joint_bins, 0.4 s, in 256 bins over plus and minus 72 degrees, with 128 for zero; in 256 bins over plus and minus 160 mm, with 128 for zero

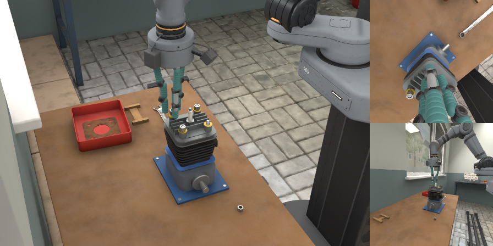R joints 39 -52 26 99 -18 65 -2, 542 -13 199, 0 0 -100, -4 -100 0, 21. Torso joints 777. Base. Camera 863 844 852, -30 -74 -61, -92 38 0

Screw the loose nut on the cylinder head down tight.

130 126 129 126 127 129 47 42 128 128 128 128
